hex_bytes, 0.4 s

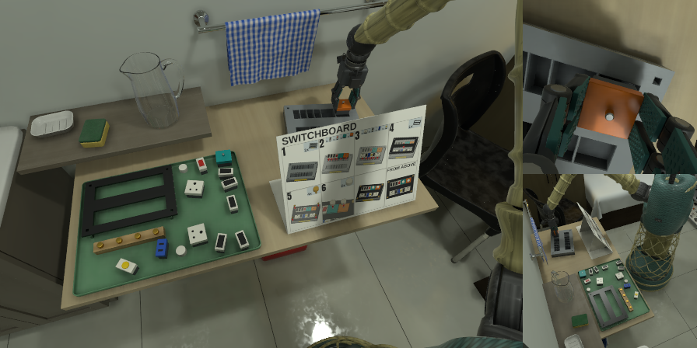R 294 708 803, 0 100 -1, 100 0 6, 50. Base. Camera 800, 0 82 57, 100 0 0

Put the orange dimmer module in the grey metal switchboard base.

7FC82480C800800800AA2800800800
